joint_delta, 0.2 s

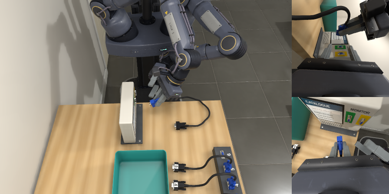R joints -58 76 -49 72 3 65 105, 522 -16 911, 10 -49 -87, -98 -22 2, 15. L joints 20 92 25 123 139 94 28, 449 -31 899, 88 -46 11, -12 0 99, 55. Torso joints 536. Camera 1044 -85 1632, -61 3 -79, 10 99 -4

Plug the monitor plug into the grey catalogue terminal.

R512562469429498606581485 L500499500500499499500500
